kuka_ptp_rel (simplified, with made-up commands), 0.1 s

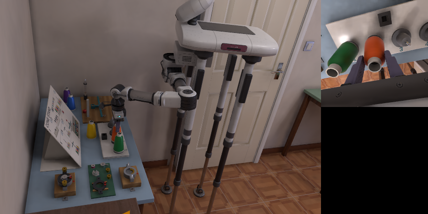R joints -103 93 96 126 90 84 143, 535 251 115, 0 0 -100, 25 -97 0, 43. Torso joints 662. Base. Camera 432 1552 998, -8 -87 -49, -99 3 11

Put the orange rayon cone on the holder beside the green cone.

PTP_REL {A1 0.01, A2 -0.09, A3 0.23, A4 -0.02, A5 0.20, A6 -0.13, A7 -0.01}
GRIP(38.7)
